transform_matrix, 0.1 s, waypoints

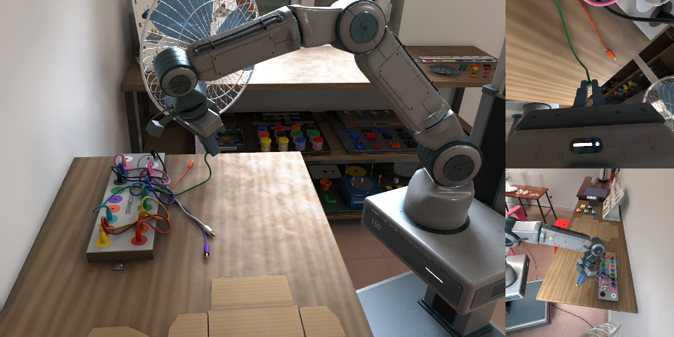R 548 -216 66, -39 -24 -89, 31 -94 12, 8. Camera 869 646 545, -38 -78 -50, -90 43 2
matrix: 0.868 0.311 -0.386 0.548 0.232 -0.943 -0.238 -0.216 -0.439 0.117 -0.891 0.066; gripper: 0.008

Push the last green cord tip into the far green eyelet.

matrix: 0.995 0.016 0.095 0.635 0.032 -0.986 -0.161 -0.204 0.091 0.164 -0.982 0.096; gripper: 0.000
